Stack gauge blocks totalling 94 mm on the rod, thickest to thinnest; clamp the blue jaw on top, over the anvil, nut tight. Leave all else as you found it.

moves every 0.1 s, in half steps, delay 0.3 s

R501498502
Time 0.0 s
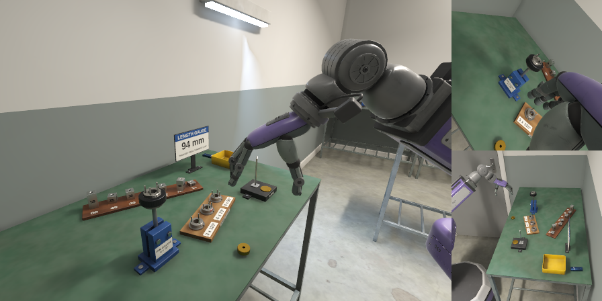C519 R517542335500600500403500525093t515490622i521603619m504605623r487605619l472601598e567504333

hold
Ri501500500r500493502l500498501
Ri502500500m501500500r500464501l501481507
Rm502500500r501441485l504457503
Ri502500500m502500500r503437465l509439482
Rr505459461l509450468
Rr503483470
Rr501497490l503492483
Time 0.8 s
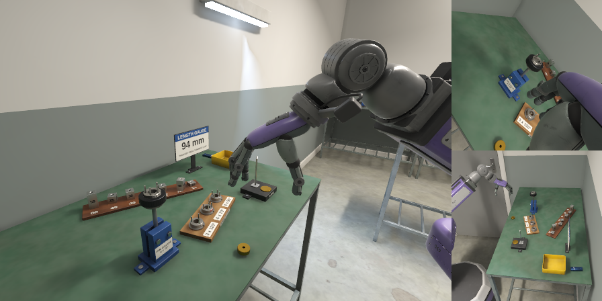C519 R517542335500600500403500525093t515490622i523603619m505605623r487560616l473573605e567504333

Rr500499493l502498494
R494492514498500501500t500504500i500497501m500496500l501499497
R481480537496500502500t500507500i500494502m500493500
R465484563494498501500t500510500i500491503m500490500
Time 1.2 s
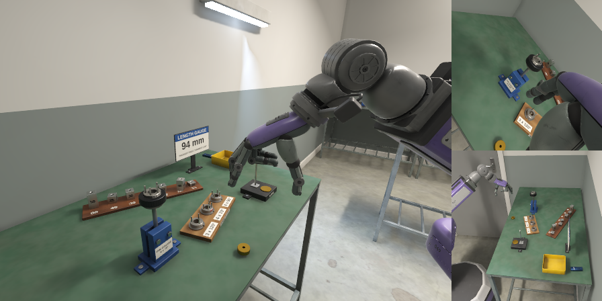C519 R517542335500600500403500525093t515490622i524603619m506605623r491532581l481533574e567504333

R450502583490496503500t500511500i500492502m500489500
R445520595487496505500t500511500i500491502m500489500
R443530601487498505500t500512500i500491501m500488500
R443536601487498505500t500510500i500490501m500488500
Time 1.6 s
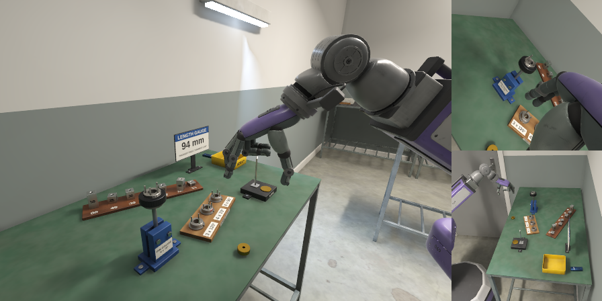C519 R513540342500600498403500524087t515497622i524598621m506599623r491532578l481532571e563502340

R442538599487496505500t500508500i500489500m500489500
R443540596487496505500t500506500i500494500m500495500
R445542595488498504500t500505500i500495500m500496500
R447542594488498504500t500498500i500499500l501500500
